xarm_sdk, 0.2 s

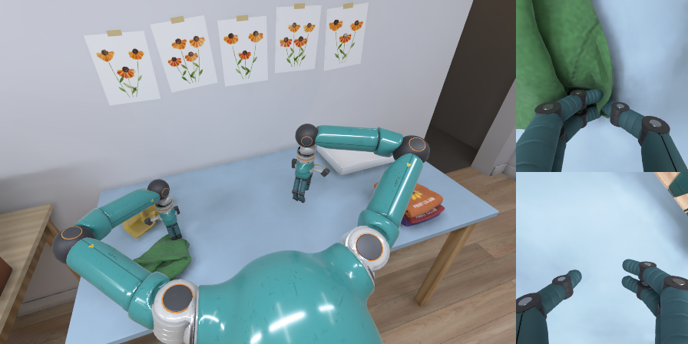R 419 -223 184, 1 0 -100, -70 71 0, 49, tips 0 -34 146, 12 33 146, -12 32 147. L 541 263 19, 0 -1 -100, 99 16 0, 0, tips 0 6 143, 12 -7 144, -12 -6 145. Base. Camera -246 116 843, 77 -20 -60, -30 -95 -6
right.set_servo_cartesian([419.1, -222.5, 183.7, -179.9, 0.5, -135.6])
right.set_gripper_position(331)
right.move_thumb(0.0, -33.9, 145.7)
right.move_index(11.5, 32.6, 146.5)
right.move_middle(-11.5, 32.1, 146.8)
left.set_servo_cartesian([541.0, 263.4, 18.7, 179.8, 0.3, 99.2])
left.set_gripper_position(0)
left.move_thumb(0.0, 6.1, 143.1)
left.move_index(11.5, -6.5, 143.6)
left.move_middle(-11.5, -6.5, 144.8)
base.move(0.0, 0.0, 0.0)

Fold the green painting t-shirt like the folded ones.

right.set_servo_cartesian([419.4, -222.4, 183.6, -179.9, 0.5, -135.6])
right.set_gripper_position(334)
right.move_thumb(0.0, -34.2, 145.8)
right.move_index(11.5, 32.3, 146.5)
right.move_middle(-11.5, 31.9, 146.8)
left.set_servo_cartesian([541.4, 263.6, 16.6, 179.8, 0.4, 99.2])
left.move_thumb(0.0, -19.7, 125.1)
left.move_index(11.5, 12.6, 134.2)
left.move_middle(-11.5, 14.7, 133.4)
base.move(0.1, 0.2, 0.0)
